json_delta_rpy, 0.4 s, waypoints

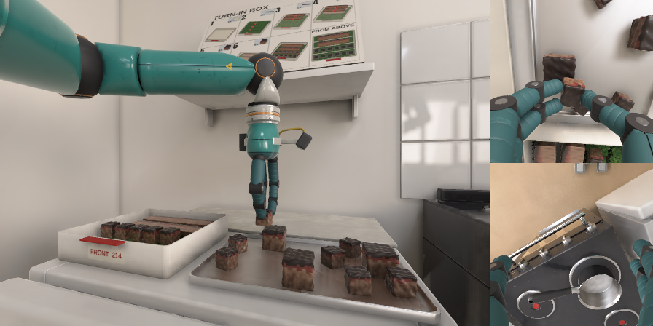R 390 -204 1168, 0 0 -100, 0 100 0, 126, tips 0 -75 146, 12 74 147, -12 74 147. L 482 347 927, 1 0 -100, -88 -48 0, 18, tips 0 18 145, 12 -17 146, -12 -17 146. Base. Head 46 0. Camera 162 65 1007, 70 72 0, 72 -70 0

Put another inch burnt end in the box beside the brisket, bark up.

{"right": {"position": {"x": -0.5, "y": -0.5, "z": 0.9}, "rotation": {"roll": -0.1, "pitch": 0.1, "yaw": 0.1}}, "left": {"position": {"x": -74.5, "y": 56.4, "z": 7.1}, "rotation": {"roll": 0.5, "pitch": 0.2, "yaw": 1.2}, "grip": 0.11, "thumb": {"thumb_x": 0.0, "thumb_y": -0.9, "thumb_z": -0.5}, "index": {"index_x": 0.0, "index_y": 2.7, "index_z": -0.9}, "middle": {"middle_x": 0.0, "middle_y": 1.6, "middle_z": -0.7}}, "base": {"forward": 0.3, "left": 0.0, "turn_left": 0.0}, "head": {"pan": 0.0, "tilt": 0.1}}
